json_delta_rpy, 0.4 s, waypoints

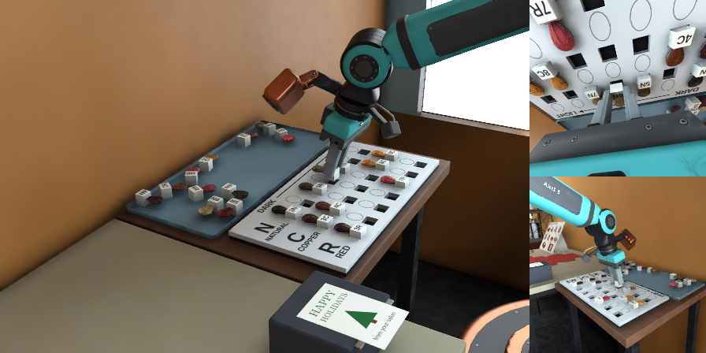R 532 -75 47, 26 -9 -96, 34 94 0, 21. Base. Camera 408 996 589, 21 -86 -46, -98 -22 -3

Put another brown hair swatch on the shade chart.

{"arm": {"position": {"x": 0.6, "y": 0.3, "z": -14.4}, "grip": 0.10}}
